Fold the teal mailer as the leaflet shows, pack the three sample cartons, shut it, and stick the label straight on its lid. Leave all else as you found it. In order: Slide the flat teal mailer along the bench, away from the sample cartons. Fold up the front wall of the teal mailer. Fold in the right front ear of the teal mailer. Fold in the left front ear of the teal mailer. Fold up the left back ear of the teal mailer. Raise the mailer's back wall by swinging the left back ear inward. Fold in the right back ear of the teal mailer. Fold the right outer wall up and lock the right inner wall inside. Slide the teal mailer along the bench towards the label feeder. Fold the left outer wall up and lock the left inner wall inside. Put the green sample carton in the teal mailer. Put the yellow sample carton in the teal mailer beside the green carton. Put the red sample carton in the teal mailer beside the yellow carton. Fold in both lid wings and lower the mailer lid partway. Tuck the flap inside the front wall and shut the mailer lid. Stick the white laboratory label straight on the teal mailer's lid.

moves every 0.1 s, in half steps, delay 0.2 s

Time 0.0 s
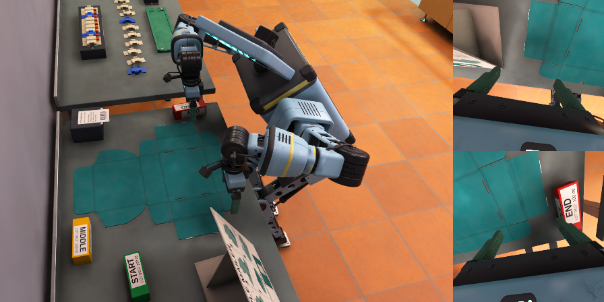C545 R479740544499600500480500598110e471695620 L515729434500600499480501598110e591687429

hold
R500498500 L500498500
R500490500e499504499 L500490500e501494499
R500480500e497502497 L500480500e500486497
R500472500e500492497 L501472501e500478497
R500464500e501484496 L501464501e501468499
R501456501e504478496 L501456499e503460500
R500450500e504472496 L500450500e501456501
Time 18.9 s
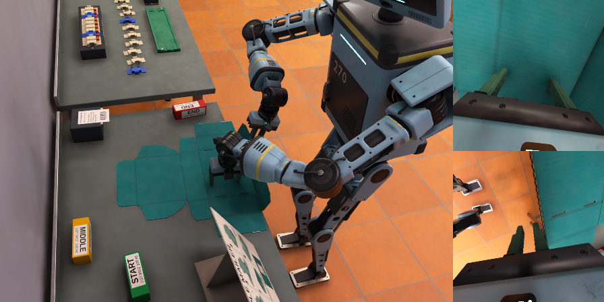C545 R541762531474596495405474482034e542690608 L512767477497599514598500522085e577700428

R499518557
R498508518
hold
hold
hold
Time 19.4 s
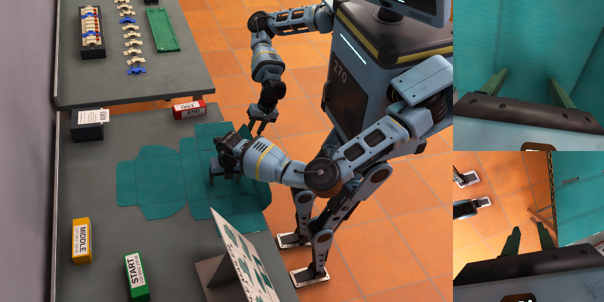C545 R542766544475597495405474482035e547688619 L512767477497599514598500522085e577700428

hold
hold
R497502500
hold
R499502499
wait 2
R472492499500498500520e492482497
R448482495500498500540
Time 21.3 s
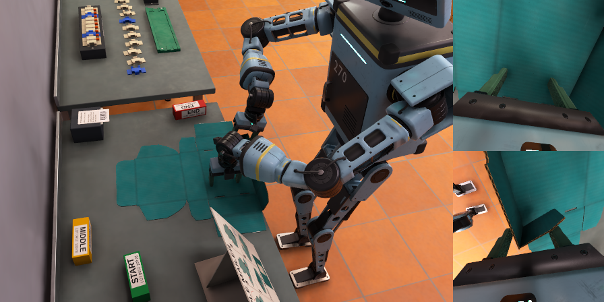C545 R528760522474596495405474481067e538687599 L512767477497599514598500522085e577700428

R515504483
R511504492499500499490
R509504497499498499490
R506502500500498500490
R501502501501500499494
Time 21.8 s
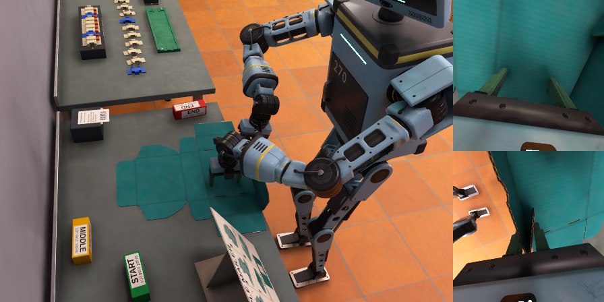C545 R532761515474596495405474482022e538689592 L512767477497599514598500522085e577700428

R501498501501500499510
R506480503
R510454504501500499530
R507432507
R500424506500500497517 L507518496500502500493
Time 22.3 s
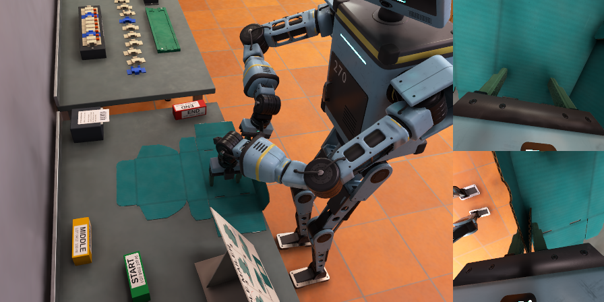C545 R533760515474596495405474481023e538688592 L512767478497599514598500521085e577700428

R469446491497498489500 L514486492497502500500
R437476475493498479514 L524452485494502500470
R423490466492500474500 L534428478492502500500
R426496466492498474513e494486473 L552432470489502497468
R437508469491498476500 L560444467487502495500
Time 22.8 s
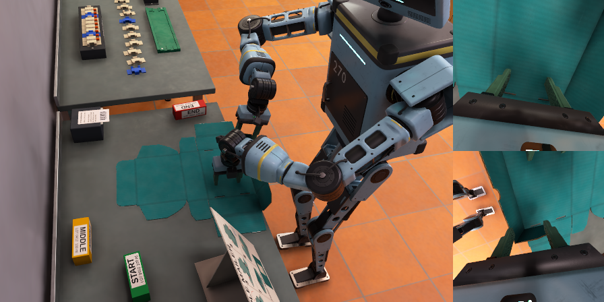C545 R525745513485598492403483481068e534680593 L516760475497599511598501521056e579697422

R445518472491500479500 L563446465487502495480
R461542482495500486500 L569456468490500496500
R476562490 L578470472494500497500e532486450
R492580497 L592488475
R499584499 L599500480
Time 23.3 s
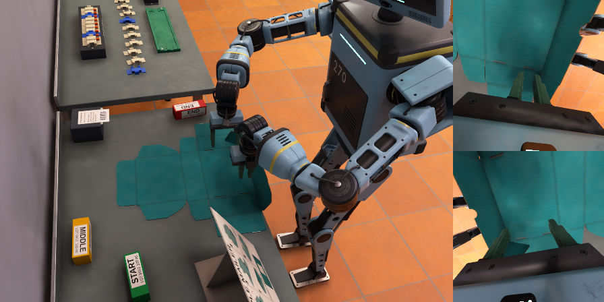C545 R511750506503599486402500481081e535683584 L533745467499600501598501520020e586692408

R500568500 L601510481
R500544500 L591520479499500499500
R500530503 L564546475497500508500
R501522501 L530574471497500520510
R501514499 L505592468495500530500
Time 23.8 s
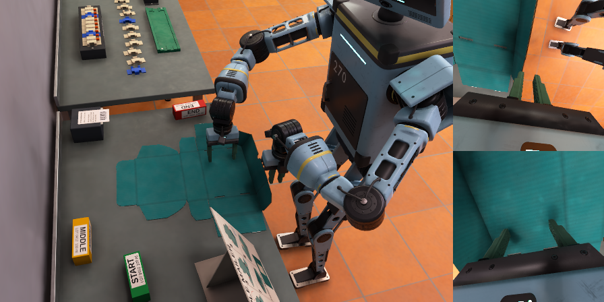C545 R510766506503599486402500481081e538691581 L557747462498600499598502519020e602694396

L489590469494500537500
R503512500 L489558480497500525500
hold
L496502498499500501500
hold
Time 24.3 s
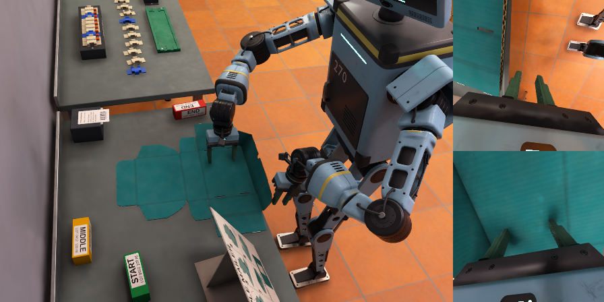C545 R510767506502599486402499481080e538691581 L559765455475597495595525519030e613699394

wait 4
L499500499
hold
hold
hold
R503518500 L475492494500500500525
R503522500 L449484490500500500540
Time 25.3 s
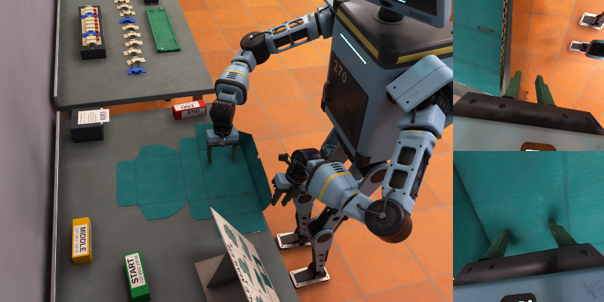C545 R510767506502599486402499481080e538691581 L558765455474597495595526518030e613699394

L439484500501500499537
L442488514501500499531
L444488531
L449488548
L462492559e448510544
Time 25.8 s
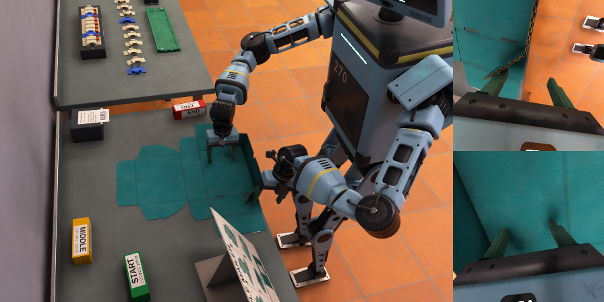C545 R510767506502599487402499481080e538691581 L546762456475597495595526519084e606698396

L470496562499502501484
L480498560
L488498553500500500468
L495502544
L502504534500500500469
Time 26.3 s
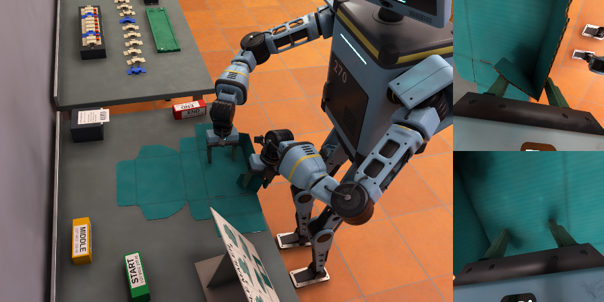C545 R510767506502599487402499481080e538691581 L538760471474597495595526518061e593702408

L507504521
L508504511501500501469
L507504504
L501502501
hold
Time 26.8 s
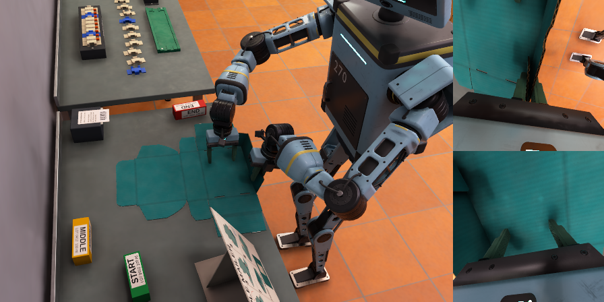C545 R510767506502599487402499481080e538691581 L539761478474596495595527519010e591704414

L503498500500502497512
L506480500
L508454500500502497527
L507432496
L502424487500498497500
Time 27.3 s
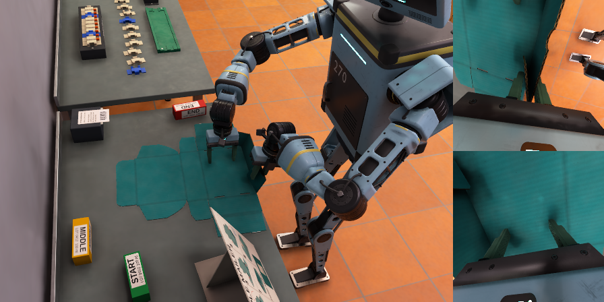C545 R510767506502599487402499481080e538691581 L540758478474596495595526519029e591704414

L472440465503482492493
L440462444507466485487
L424476432509458480500
L422478433509458480494
L422480433509458480500
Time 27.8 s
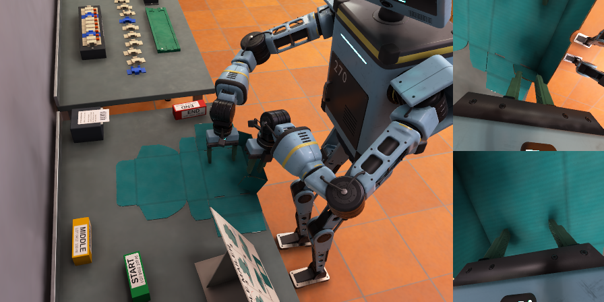C545 R510767506502599487402499481080e538691581 L532742468485599495591516539028e587696410

L425486436509456480495
L432498441506448486500
L438512443503438494494e480486517
L445526448501432499500
L447534448500430500497
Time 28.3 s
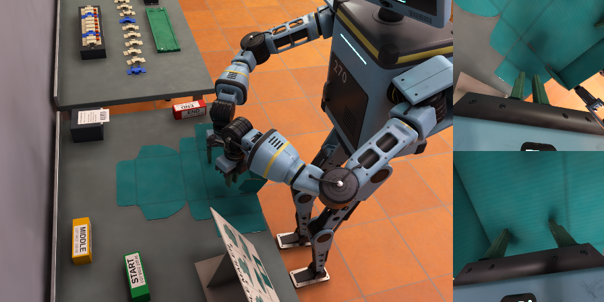C545 R510767506502599487402499481080e538691581 L515739452500600500569500573011e581692413

L449542449499430501500
L450542451499428501495
L452542452499426501500
L457546458499432501500
L468566470499456501500
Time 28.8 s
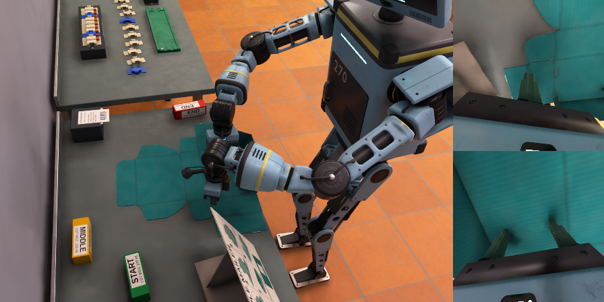C545 R510767506502599487402499481080e538691581 L501750437500600500502500600000e576691422

L479584481499480501500
L489572491
L494546497498500504500
L497528500
L499522499498500504500
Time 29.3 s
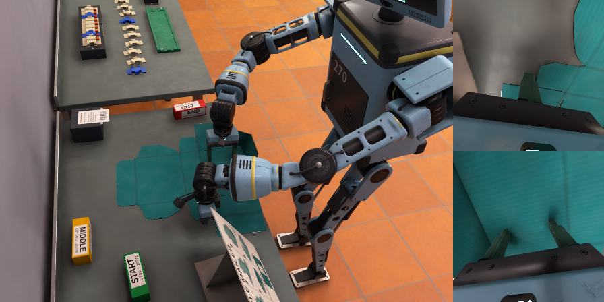C545 R510767506502599487402499481080e538691581 L497765433500600500481500598000e571692432

L497516500498502504500
L497516500500502506500
L497518500500500503500
hold
hold
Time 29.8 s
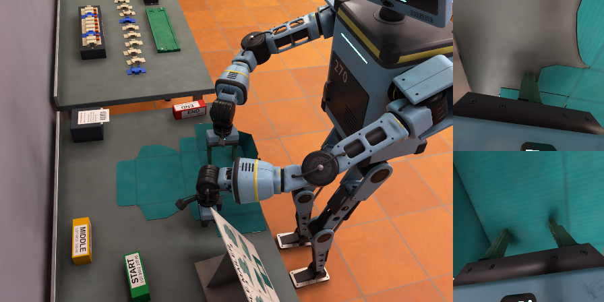C545 R510767506502599486402499481080e538691580 L497767433496600499481500598000e573694431

L497514514
L498510527
L498510530
L498508521
L497500514
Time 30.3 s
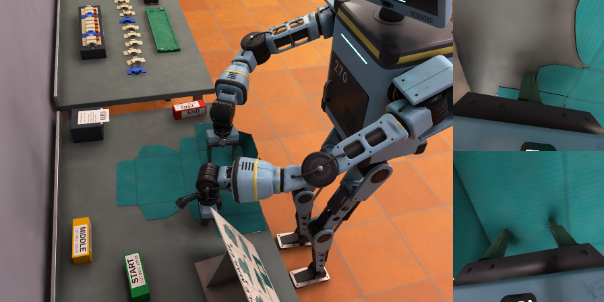C545 R510767506502599487402499481080e538691581 L497767435496600498481501598000e573695431

L498492510503500497500
L496478510503500494500
L495468513504500493500
L495464518
R503522500 L497464523
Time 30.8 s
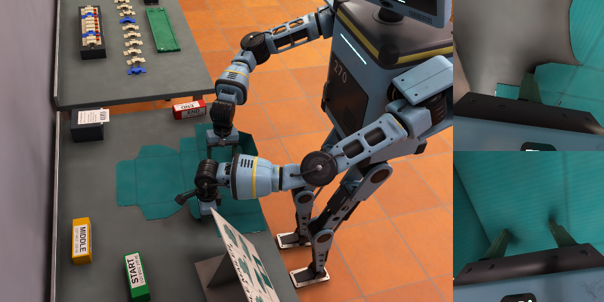C545 R510767506502599487402499481080e538691581 L496763436499600499480501598000e572693432

L495462530501502499500e495486491
L494462537
L492468544
L490474548
L490480551
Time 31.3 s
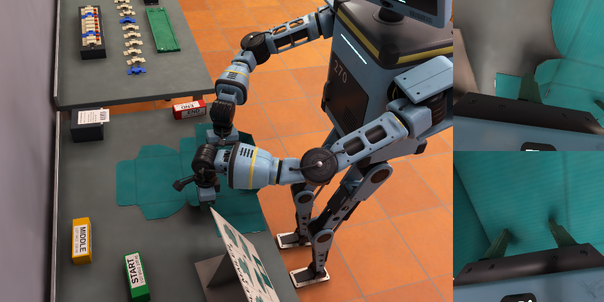C545 R510767506502599487402499481080e538691581 L495753441500600499480501598000e571690430

L490488554
L490496556
L490504554501502501500
L490512554500502506500
L492520549498506507500
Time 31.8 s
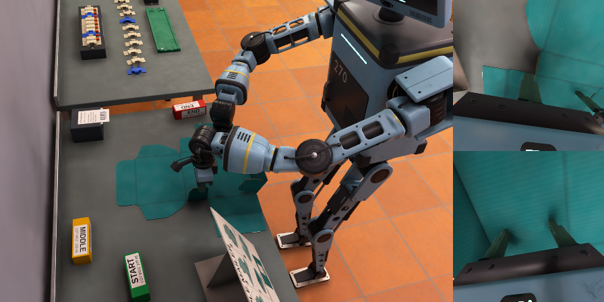C545 R510767506502599487402499481080e538691581 L493747454499600500481500598000e568688436

L493526542496530507500
L491520537494556508500
L492524532494566508500
L494530528493570507500
L494532522491570505500
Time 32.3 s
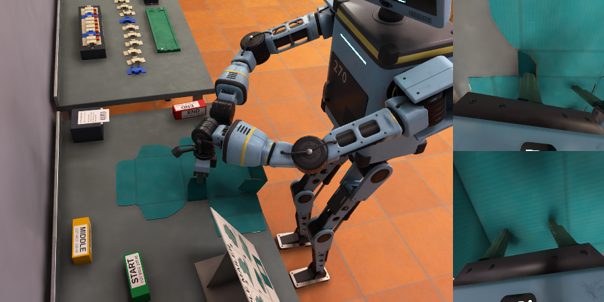C545 R510767506502599487402499481080e538691581 L491751465492600498508503600000e567690441

L495534518490570504500
L495534513490570504500
L497534508490568504500
L497532506489568503500e500502500
L498530504487568501500e500498503
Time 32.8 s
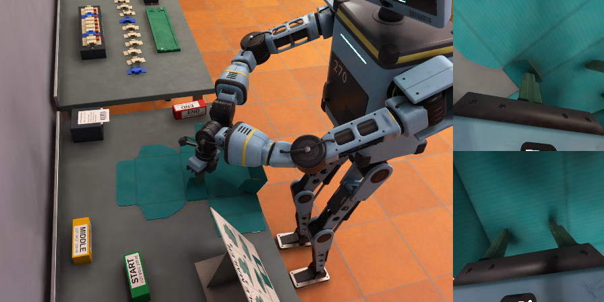C545 R510767506502599487402499481080e538691581 L490759471485599497566513574000e568693444

L497526503489568500500
L499522501490564498500
L500522500493540498500
L501522499497514497524
L496512498500502494500
